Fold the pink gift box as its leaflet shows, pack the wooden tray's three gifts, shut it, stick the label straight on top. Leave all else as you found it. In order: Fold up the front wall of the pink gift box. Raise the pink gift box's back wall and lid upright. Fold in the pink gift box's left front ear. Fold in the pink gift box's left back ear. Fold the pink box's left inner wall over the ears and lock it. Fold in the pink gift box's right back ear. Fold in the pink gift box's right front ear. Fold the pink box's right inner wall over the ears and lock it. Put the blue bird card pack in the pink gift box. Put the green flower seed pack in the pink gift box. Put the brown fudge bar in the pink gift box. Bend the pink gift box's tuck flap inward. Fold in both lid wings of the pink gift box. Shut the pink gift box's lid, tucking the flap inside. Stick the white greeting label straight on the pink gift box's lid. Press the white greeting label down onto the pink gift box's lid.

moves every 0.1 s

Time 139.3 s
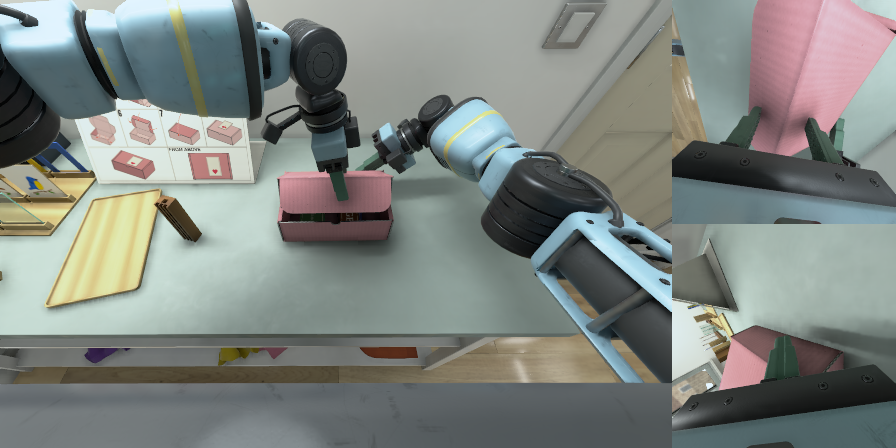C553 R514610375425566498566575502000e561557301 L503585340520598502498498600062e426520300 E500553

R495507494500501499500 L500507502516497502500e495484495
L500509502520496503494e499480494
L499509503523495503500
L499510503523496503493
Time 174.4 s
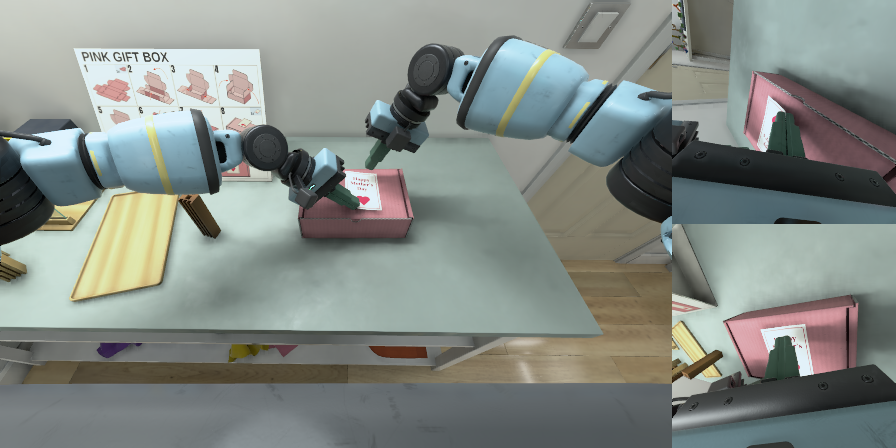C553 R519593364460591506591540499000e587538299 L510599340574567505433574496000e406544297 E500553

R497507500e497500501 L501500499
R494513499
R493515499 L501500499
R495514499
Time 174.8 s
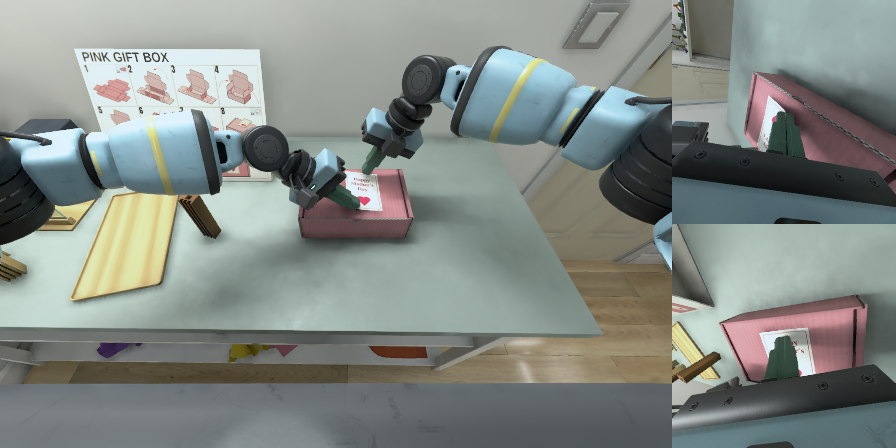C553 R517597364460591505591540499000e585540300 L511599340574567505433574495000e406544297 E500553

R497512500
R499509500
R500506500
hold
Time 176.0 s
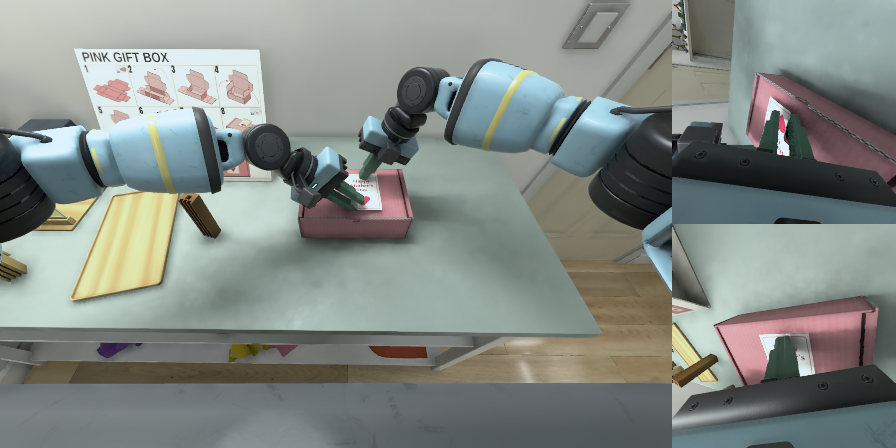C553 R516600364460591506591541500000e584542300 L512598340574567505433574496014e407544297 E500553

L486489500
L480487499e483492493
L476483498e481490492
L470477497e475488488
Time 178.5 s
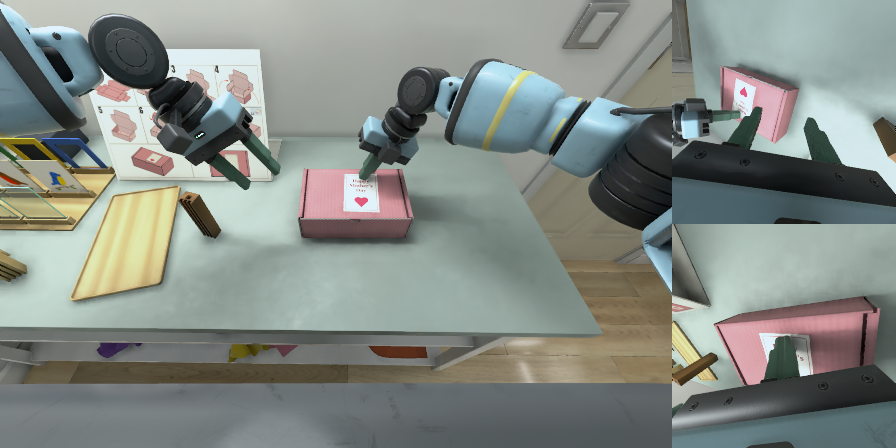C553 R516600364459591505591541501000e584542300 L467576335550587500413550501060e384524282 E500553

R501504500499497499500
hold
hold
R501496500
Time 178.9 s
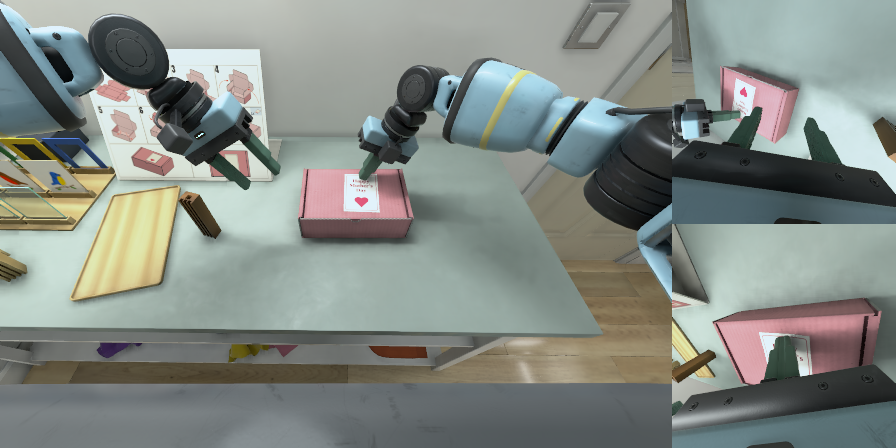C553 R516600364459591503591541503000e583542300 L467576335550587500413550501060e384524282 E500553

R501489499500500499540
R500487496500500497540
R499491489500500493540
R499496476500501486540e499478500
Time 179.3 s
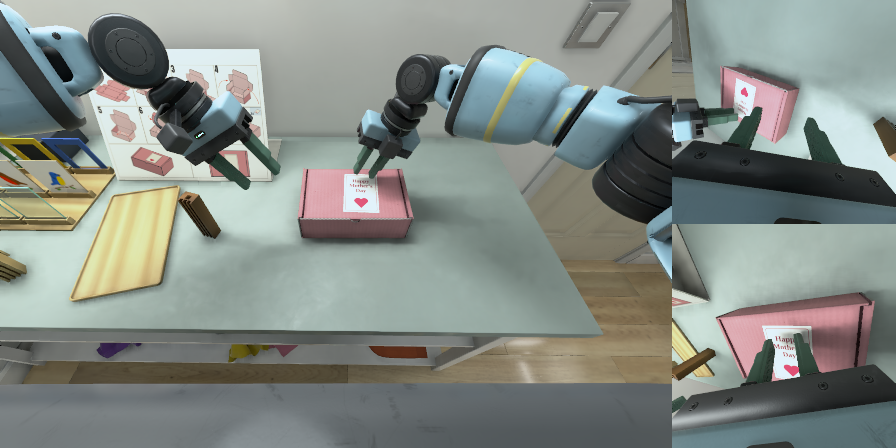C553 R516596361464593503593536503035e584539300 L467576335550587500413550501060e383524282 E500553

R499499465499502480540e495474500
R499500461499502478540e488474501
R499500463499502478535e483477501
R501502473499501484500e484485502
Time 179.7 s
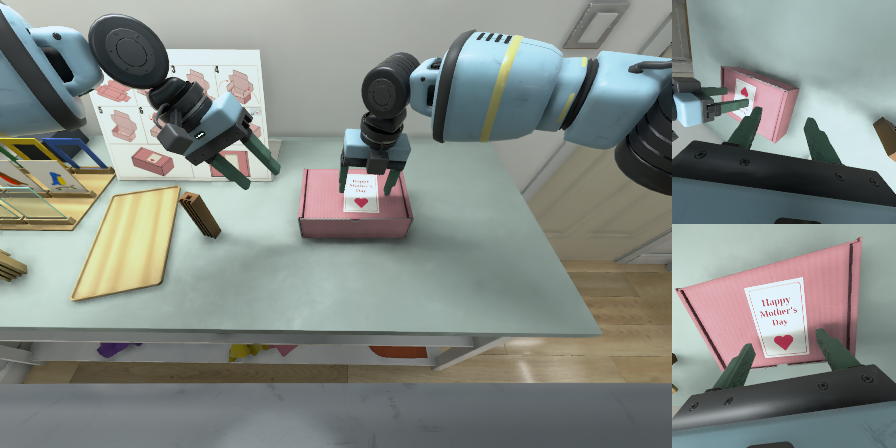C553 R515596346493600503600507500093e580528301 L467576335550587500413550501060e384524282 E500553

R500505485499501491500
R501511493
R500513498500500499500
R500513499
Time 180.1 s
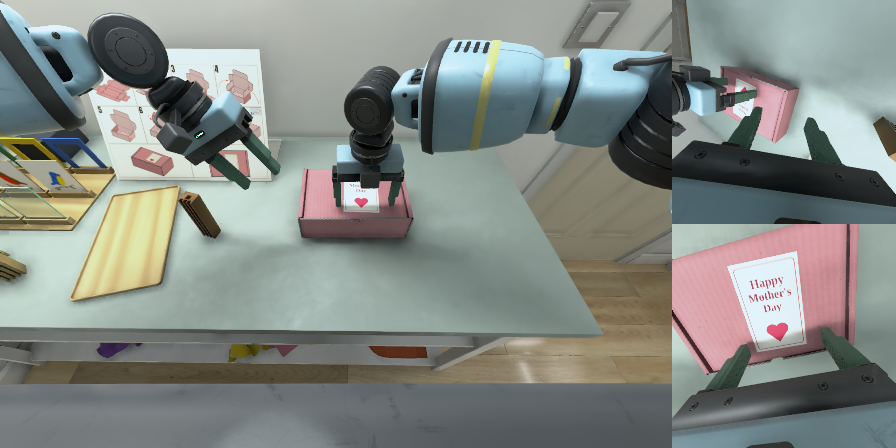C553 R515599342502600502600498499099e577527301 L467576335550587500413550501060e383524282 E500553

R499509500
R500505500
R500503500500500500493
R500503500
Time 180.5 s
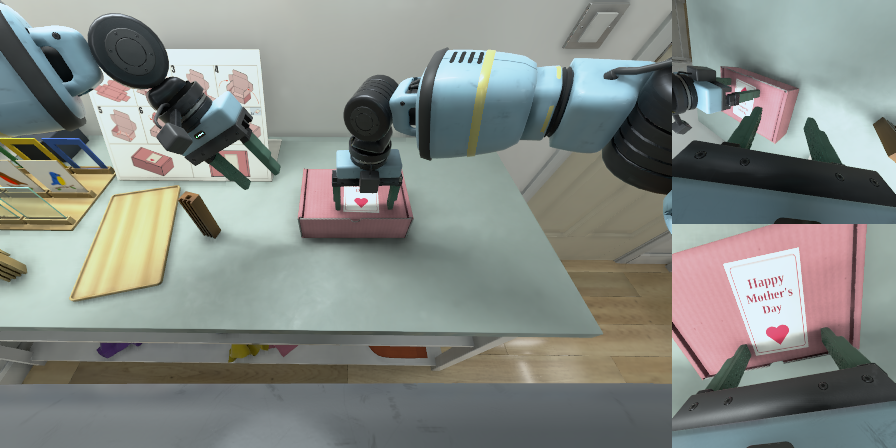C553 R515601342501600502600499499096e577529301 L467576335550587500413550501060e383524282 E500553

hold
hold
R501503500499500499493
hold
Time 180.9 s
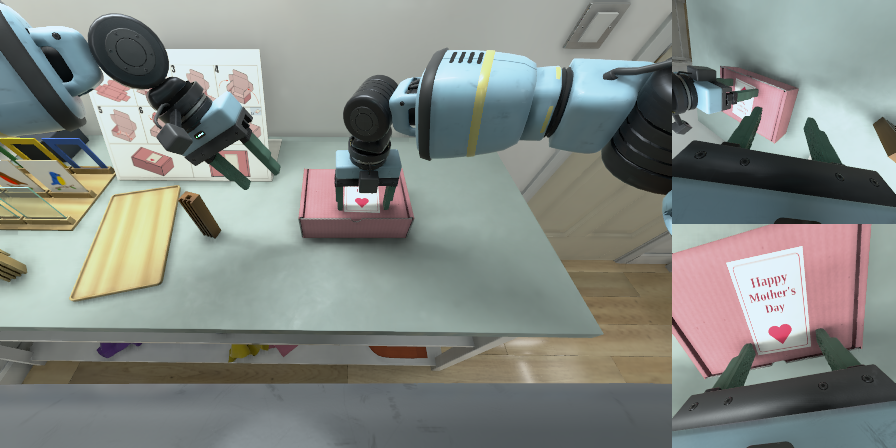C553 R515601342501600502600499499085e577529301 L467576335550587500413550501060e384524282 E500553

R502503500500500499495
hold
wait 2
R502501500
R502500500
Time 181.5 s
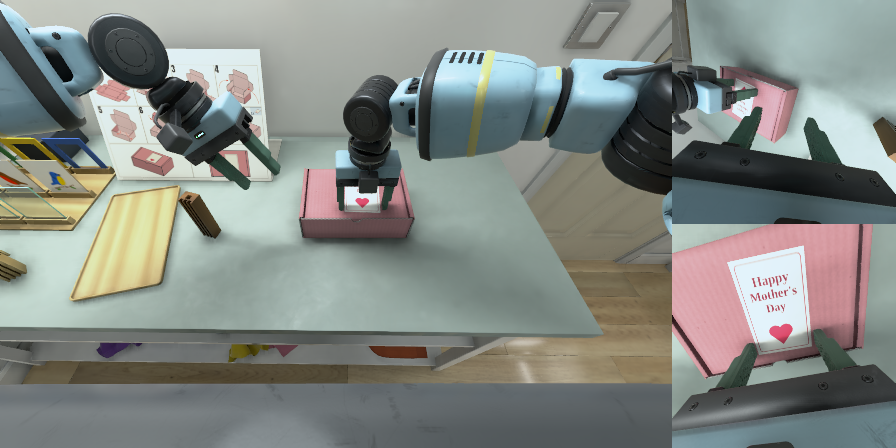C553 R515601342501600502600499499080e577529301 L467576335550587500413550501060e384524282 E500553

R503499500
R503499501
R503500501
R502500500
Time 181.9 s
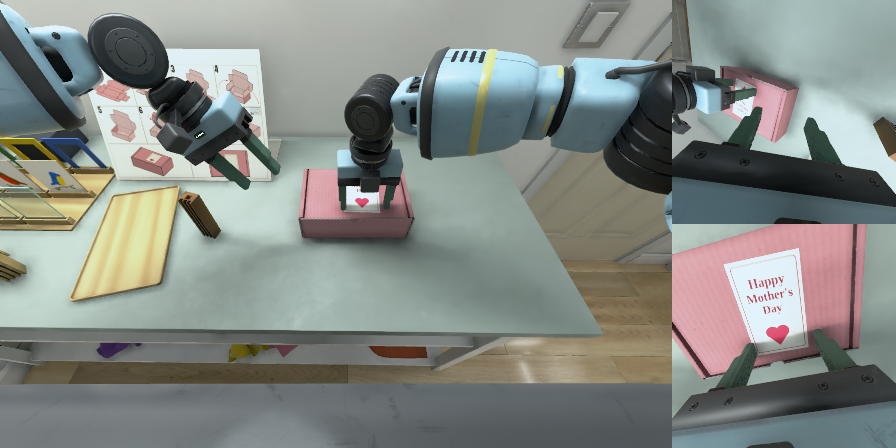C553 R516601342502600502600498499080e577529301 L467576335550587500413550501060e384524282 E500553

hold
hold
hold
R497496501500500501500
R495492502500500502460
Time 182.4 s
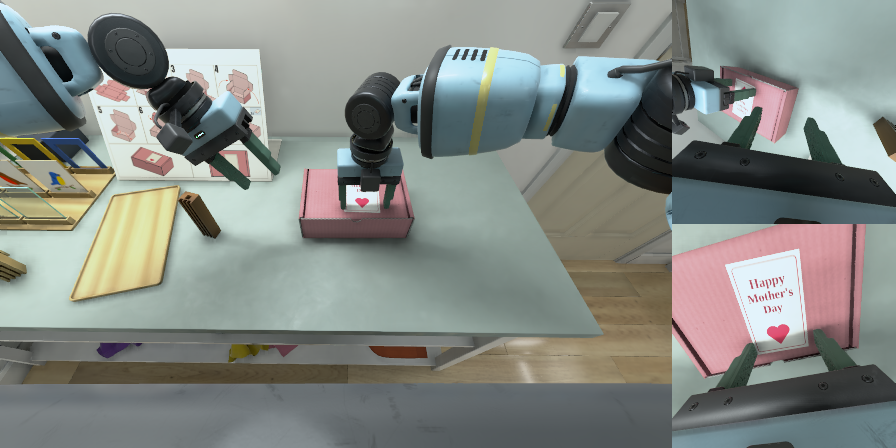C553 R515600342501600502600499499080e578528301 L467576335550587500413550501060e383524282 E500553

R496493502500500501460
R499498500500500500460
R500500500500500500466
hold
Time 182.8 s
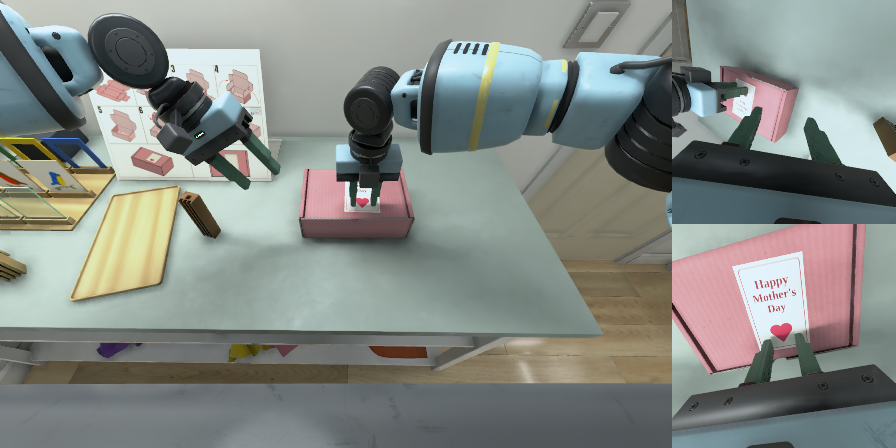C553 R514599342500600502600500499026e577528301 L467576335550587500413550501060e384524282 E500553

R500500500
hold
R500503500
R499505500
R499506500
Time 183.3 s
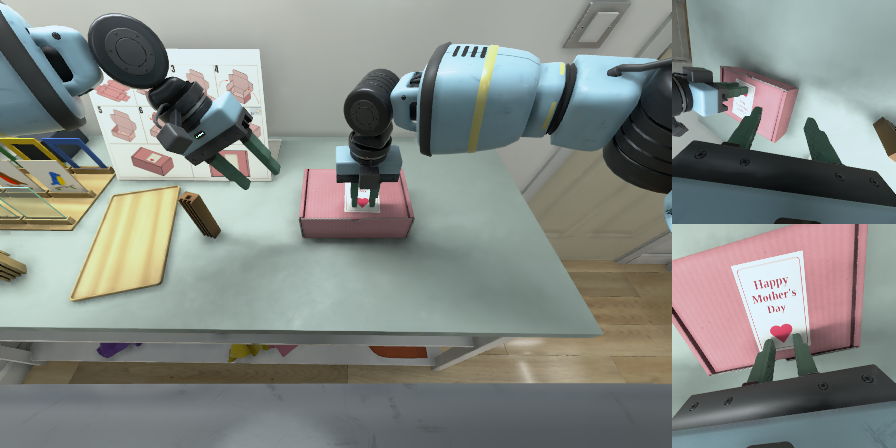C553 R514600342500600502600500499026e577529301 L467576335550587500413550501060e383524282 E500553

R500506500
R501504500
R503501500
R504500500
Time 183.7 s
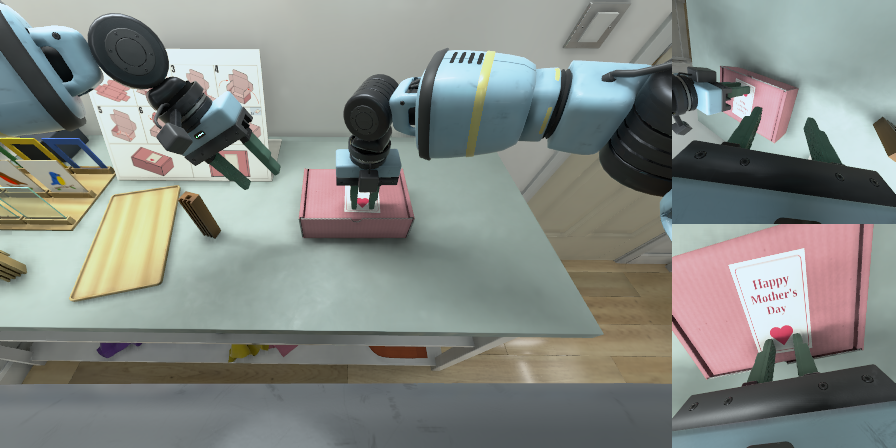C553 R515601342500600502600500499026e578529301 L467576335550587500413550501060e384524282 E500553

R504500500
hold
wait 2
R499502500
R499504500
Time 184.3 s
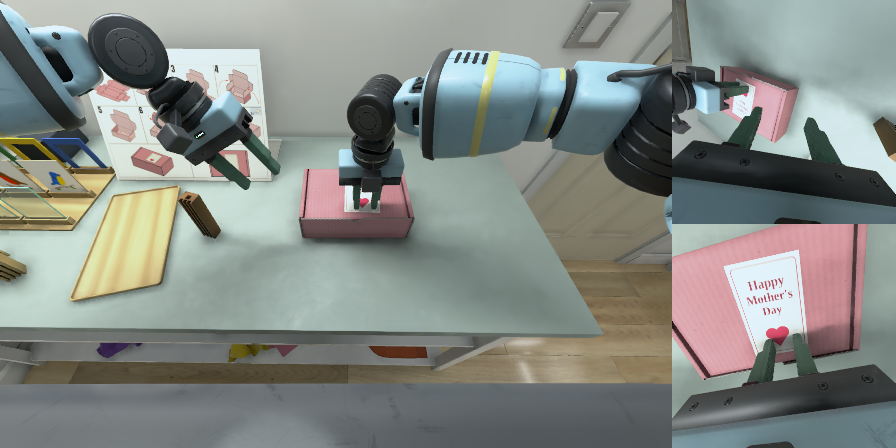C553 R516601342500600502600500499026e578529301 L467576335550587500413550501060e383524282 E500553

hold
R499503500
R498498501
R497494502
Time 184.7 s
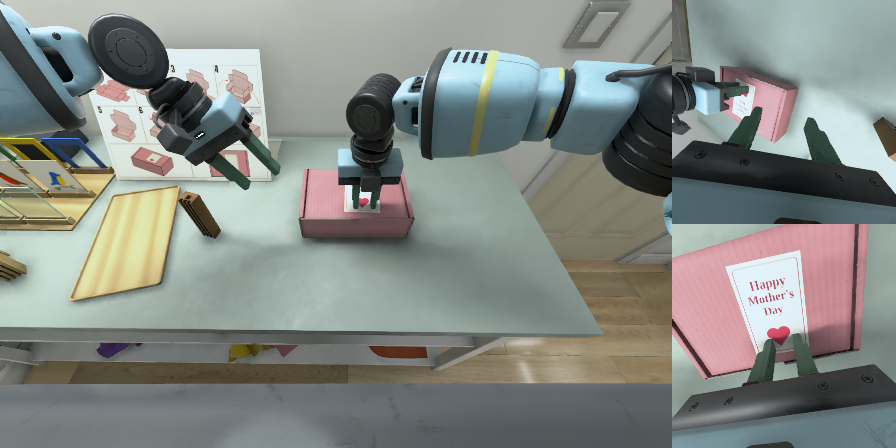C553 R515601342500600502600500499026e578529301 L467576335550587500413550501060e383524282 E500553

R498493507
R499496512e492497501
R500500515
R500502514
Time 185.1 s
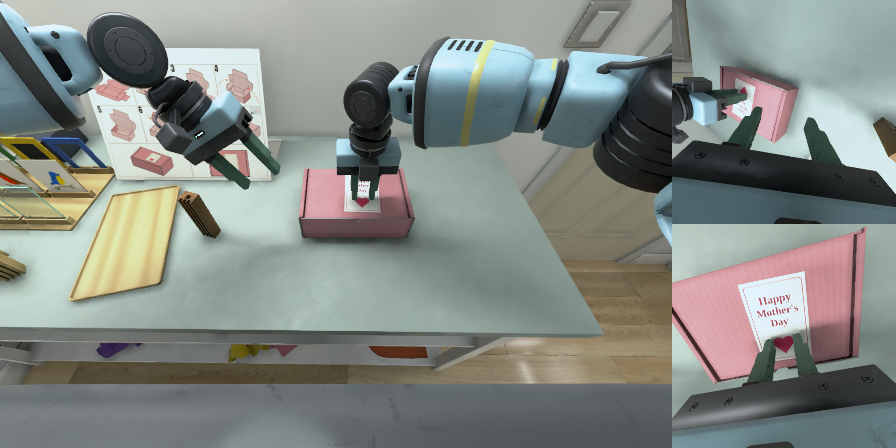C553 R515599347500600502600500499026e575529301 L467576335550587500413550501060e384524282 E500553

R500506508
R500509504
R500507501
R500504500
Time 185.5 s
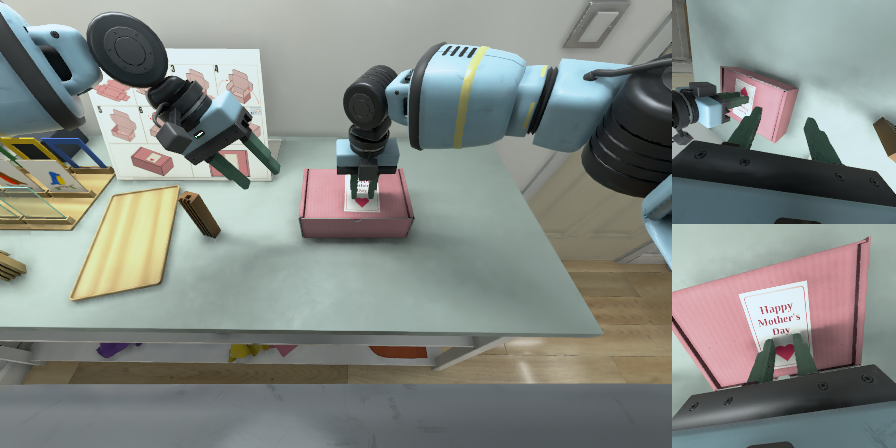C553 R515601349500600502600500499026e574530302 L467576335550587500413550501060e383524282 E500553

R500499501
R501494503499500500500
R501493508
R500496512
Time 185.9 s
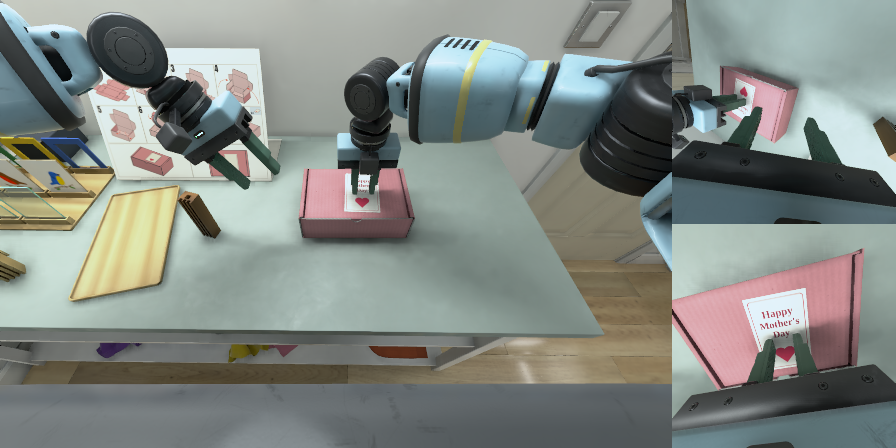C553 R515599351500600502600500499026e573530302 L467576335550587500413550501060e383524282 E500553

R499501514
R500503513
R500506509
R500508504
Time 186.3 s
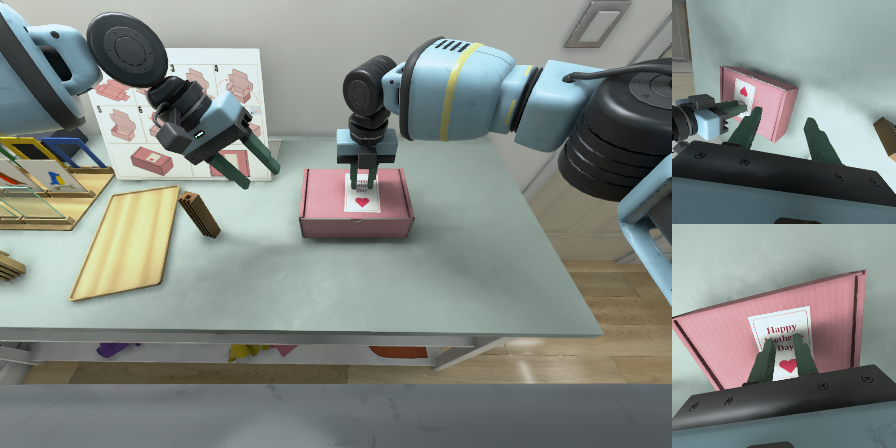C553 R515601356500600501600500499026e569532302 L467576335550587500413550501060e384524282 E500553

R500507501
R501504501
R501500501
R501495503
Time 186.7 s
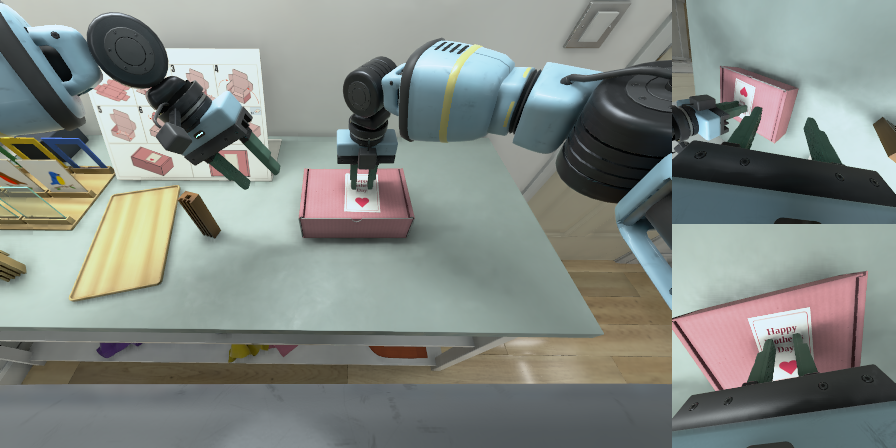C553 R515600356500600502600500499026e569533302 L467576335550587500413550501060e384524282 E500553

R501494508
R500496512
R500500514e485501501
R500502513
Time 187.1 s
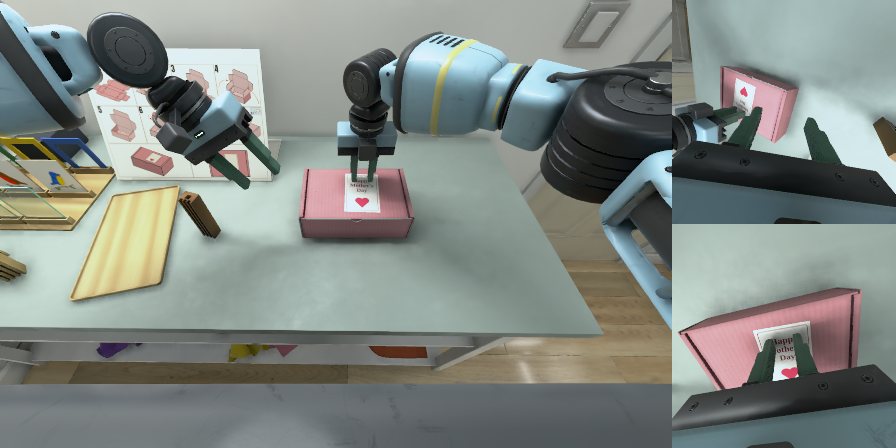C553 R515599362500600501600500499026e565534303 L467576335550587500413550501060e383524282 E500553

R499506509
R500510504
R500506501
hold
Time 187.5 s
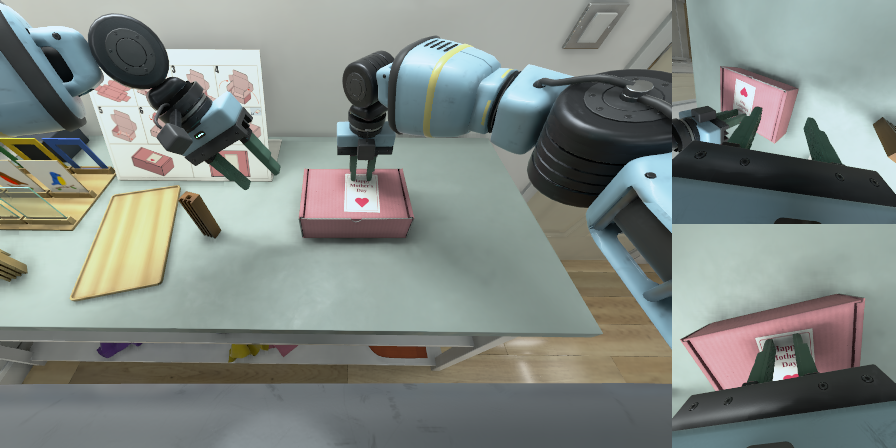C553 R515601364500600502600500499026e562535303 L467576335550587500413550501060e384524282 E500553

hold
R501495500
R502484500
R506471498
R512467495501500501534
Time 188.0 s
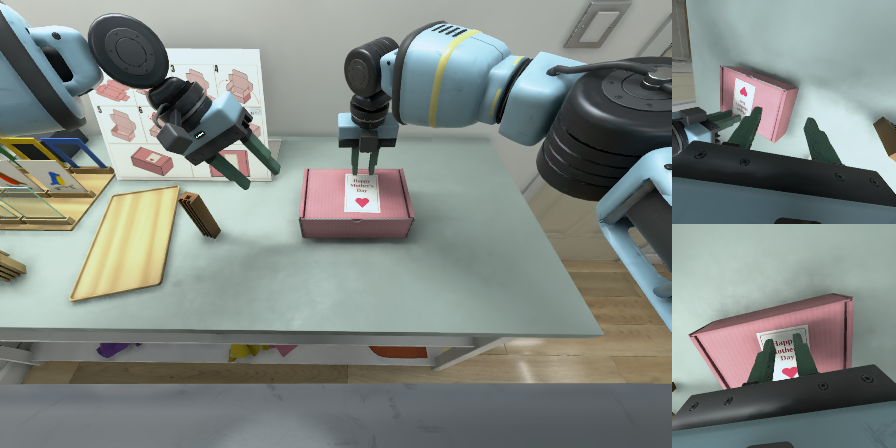C553 R516594363500600502600500499026e564531302 L467576335550587500413550501060e384524282 E500553

R526472490501500502500e538480494
R538480486501500503500e552483490
R544485483501500504500e557487487
R544487482501500504500e555490482
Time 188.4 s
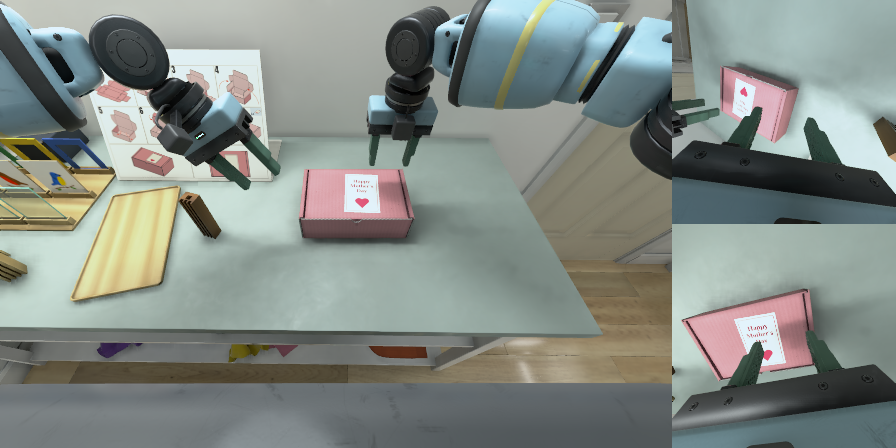C553 R530585357496600504600504499060e584524299 L467576335550587500413550501060e383524282 E500553

R543487482501500504500e550491480
R543486483501500504500 L500500500
R544488482500500504500
R542487484500500504500
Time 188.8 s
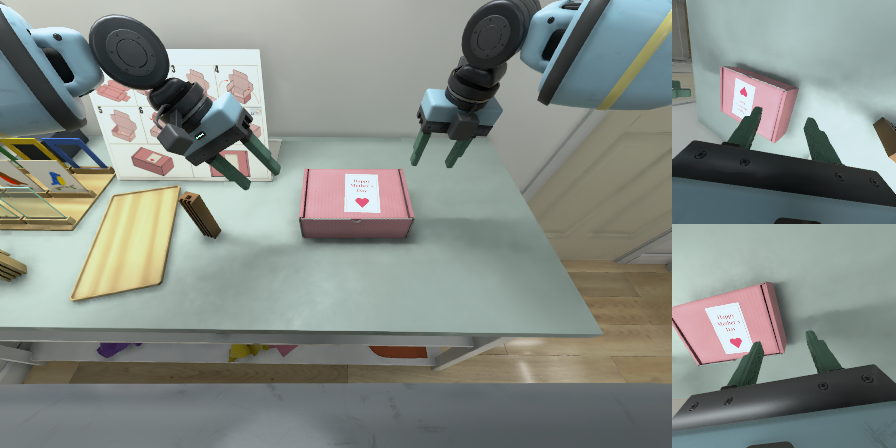C553 R549579350490599506599510500060e606522289 L467576335550586500414550501060e384524282 E500553

R534490486501500503500
R525492490501501502500
R513496495
hold
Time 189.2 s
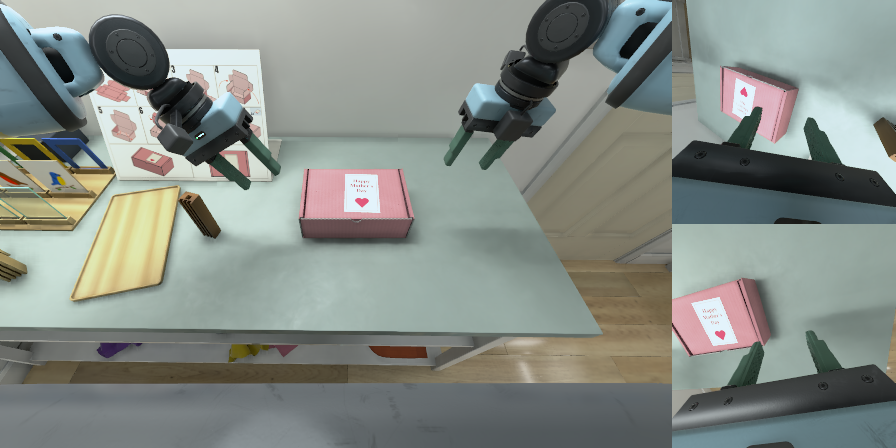C553 R560576345486599508599514499060e616522281 L467576335550587500413550501060e383524282 E500553

hold
hold
hold
hold
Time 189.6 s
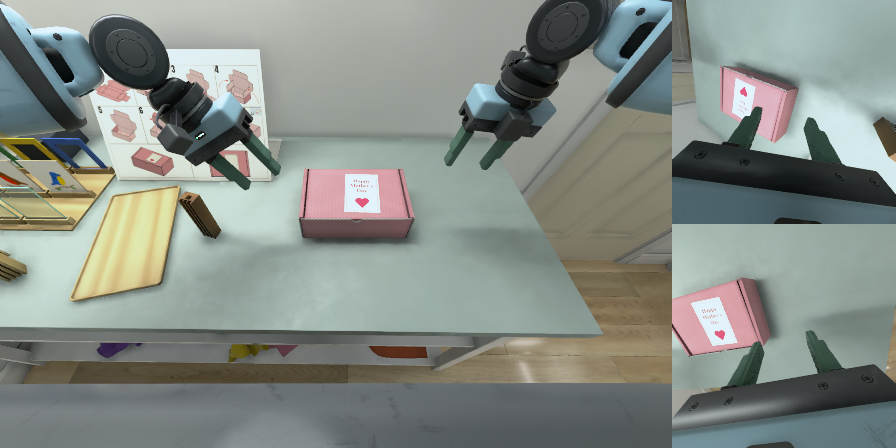C553 R560576345486599507599514499060e616522281 L467576335550587500413550501060e384524282 E500553

R500500500
hold
hold
hold
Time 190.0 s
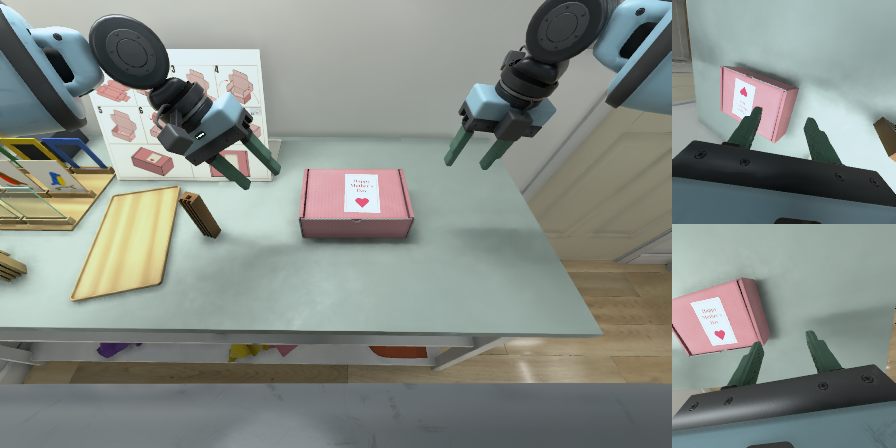C553 R560576345486599507599514499060e616522281 L467576335550587500413550501060e384524282 E500553

hold
hold
hold
hold
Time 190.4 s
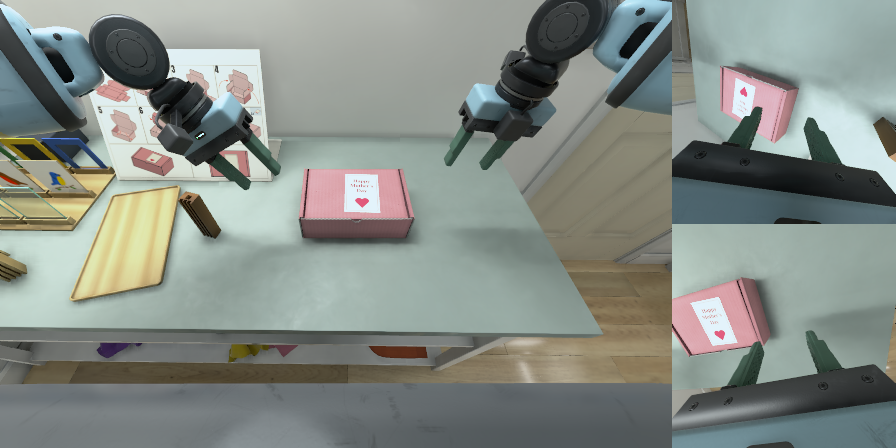C553 R560576345486599507599514499060e616522281 L467576335550587500413550501060e384524282 E500553

done
